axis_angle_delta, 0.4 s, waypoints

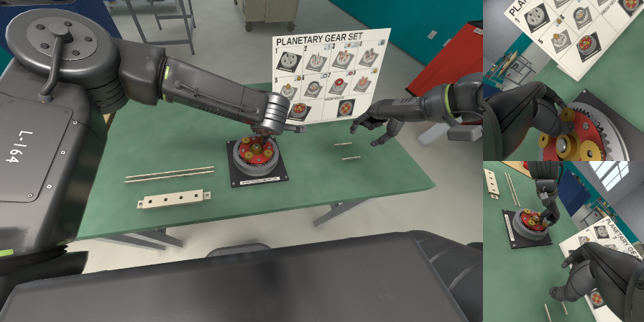R 351 -341 182, 1 0 -100, 82 58 1, 25, tips 12 13 105, 12 66 106, 5 36 62, -9 33 55, -18 33 50. L 460 -122 81, -1 -1 -100, -99 12 1, 14, tips 11 -22 105, 13 -59 105, 5 -36 62, -8 -33 55, -18 -33 49. Base. Head -7 57. Camera 122 -10 481, 54 -6 -84, -12 -99 0

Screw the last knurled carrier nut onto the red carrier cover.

right position: 0.1 0.0 0.0; gripper: 2.5; thumb: 0.0 0.0 0.0; index: 0.0 0.0 0.0; middle: 0.0 0.1 0.0; ring: 0.0 0.0 0.0; little: 0.0 0.0 0.0
left position: 0.0 0.0 0.0; rotation: 0.05 -0.09 0.99 7.9; gripper: 0.0; thumb: 0.3 -1.5 -0.4; index: 0.1 1.5 -0.3; middle: 0.0 0.0 -0.3; ring: 0.0 0.0 -0.2; little: 0.1 -0.1 -0.2
base: 0.0 0.0 0.0
